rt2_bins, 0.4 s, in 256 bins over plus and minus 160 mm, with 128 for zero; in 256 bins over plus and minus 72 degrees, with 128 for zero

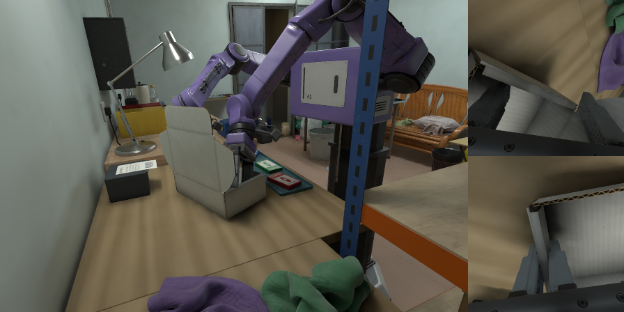R 609 -50 41, 0 0 -100, -24 97 1, 14. L 578 162 68, 37 44 -81, 66 49 57, 90. Base. Camera 849 636 340, -45 -83 -33, -87 50 -6

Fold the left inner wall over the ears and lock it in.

0 128 128 128 128 128 128 230 127 129 114 126 134 117 27 128 128 128
